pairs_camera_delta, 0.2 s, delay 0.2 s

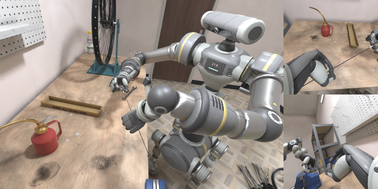R -77 -11 610, 34 74 -59, -67 -25 -70, 0, tips 15 30 90, 16 45 92, 5 36 58, -8 35 51, -18 34 47. L -26 92 534, 10 29 95, 91 -41 3, 0, tips 14 -33 90, 16 -43 91, 6 -37 57, -8 -34 51, -18 -34 47. Camera 1413, 13 -83 -54

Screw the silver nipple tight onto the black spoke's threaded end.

R: position x=-1 y=-1 z=-1 thumb thumb_x=+0 thumb_y=+2 thumb_z=+0 index index_x=+0 index_y=-1 index_z=+0 middle middle_x=+0 middle_y=+0 middle_z=+1 ring ring_x=+0 ring_y=+0 ring_z=+0 little little_x=+0 little_y=+0 little_z=+0 | L: position x=+0 y=+0 z=+0 thumb thumb_x=+0 thumb_y=-2 thumb_z=-1 index index_x=+0 index_y=+3 index_z=-2 ring ring_x=+0 ring_y=+0 ring_z=+0 little little_x=+0 little_y=+0 little_z=+0
